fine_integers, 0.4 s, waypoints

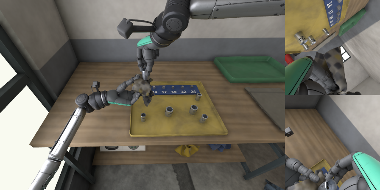R 506 -17 237, 1 0 -100, 92 39 1, 18, tips 17 29 124, 23 62 126, 6 62 125, -10 43 56, -22 42 51. L 509 6 193, 11 -66 74, -13 73 67, 0, tips 13 -37 125, 19 -51 126, 3 -49 125, -12 -47 122, -28 -49 109. Base. Head -1 39. Camera 127 -1 488, 71 -1 -70, -1 -100 0
50621,-1652,23736,17294,26158,66,1822,1681,2883,12387,2326,6213,12556,607,6197,12493,-998,4287,5603,-2205,4206,5061,50851,649,19269,7381,629,1624,0,1335,-3661,12536,1947,-5062,12562,324,-4895,12494,-1231,-4712,12189,-2802,-4915,10947,0,0,0,-115,6807

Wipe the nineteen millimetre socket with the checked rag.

50461,-1503,23579,6260,30701,144,286,1981,5308,11506,2139,4716,12042,562,5106,12076,-1008,4309,5600,-2170,4208,5050,51195,249,19643,7345,107,423,0,1642,-5827,11760,2018,-3897,12129,403,-4444,12304,-1233,-4715,12193,-2789,-4993,10944,-1,-2,-1,-116,6778
